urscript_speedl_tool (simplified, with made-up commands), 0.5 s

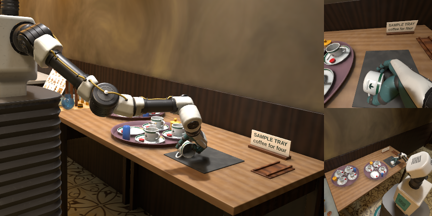R 131 474 1402, -40 78 48, 89 20 41, 78, tips 15 1 125, 24 93 126, 7 94 125, -10 40 66, -22 39 60. Base. Camera 1320, 1 22 98, 100 -5 0

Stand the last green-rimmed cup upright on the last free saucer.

speedl(in_tool([-0.006, 0.001, 0.003, 0.00, 0.22, 0.00]), a=5)
rq_move(47)
set_thumb([0.000, 0.000, 0.000])
set_index([0.000, 0.000, 0.000])
set_middle([0.000, 0.000, 0.000])
set_ring([0.000, 0.000, 0.000])
set_little([0.000, 0.000, 0.000])
set_base([0.000, 0.000, 0.000])
